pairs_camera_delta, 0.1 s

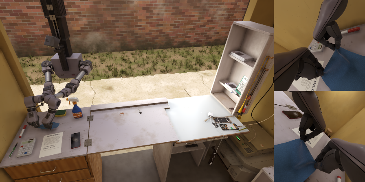R -828 294 1349, -3 83 55, 38 52 -76, 0, tips 15 37 125, 21 49 125, 5 47 125, -12 41 57, -28 39 52. L -728 300 1342, 2 83 55, 53 -48 70, 0, tips 13 -41 125, 21 -50 126, 5 -46 125, -12 -41 57, -27 -38 53. Base. Camera 1086, 0 -82 -57

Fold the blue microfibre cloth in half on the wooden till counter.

R: position x=+0 y=-25 z=-18 rotation rx=+0.0 ry=-0.1 rz=-0.1 thumb thumb_x=+2 thumb_y=+21 thumb_z=-8 index index_x=-1 index_y=-10 index_z=-4 middle middle_x=+0 middle_y=-7 middle_z=-4 ring ring_x=+0 ring_y=+1 ring_z=-1 little little_x=+0 little_y=+0 little_z=+0 | L: position x=-1 y=-24 z=-21 thumb thumb_x=+4 thumb_y=-22 thumb_z=-8 index index_x=-1 index_y=+12 index_z=-5 middle middle_x=+0 middle_y=+8 middle_z=-4 ring ring_x=+0 ring_y=-1 ring_z=-1 little little_x=+0 little_y=-1 little_z=-2 | base forward=+0 left=+0 turn_left=+0.0
